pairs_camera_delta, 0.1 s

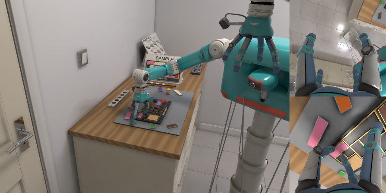R -25 86 1322, -2 90 43, 95 15 -27, 25, tips 0 -19 123, 93 0 111, 0 19 123, -96 0 109. L 295 -95 662, -2 90 43, -69 -32 65, 126, tips 0 73 123, 73 0 123, 0 -73 123, -73 0 123. Base. Camera 695, 2 -90 -43

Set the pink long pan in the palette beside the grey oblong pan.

R: position x=-15 y=-11 z=-3 rotation rx=+0.1 ry=-2.7 rz=-1.3 grip=+6 thumb thumb_x=+0 thumb_y=-3 thumb_z=+0 index index_x=+2 index_y=+0 index_z=-2 middle middle_x=+0 middle_y=+3 middle_z=+0 ring ring_x=+0 ring_y=+0 ring_z=+0 | L: position x=+0 y=+0 z=+0 | base forward=+0 left=+0 turn_left=+0.0
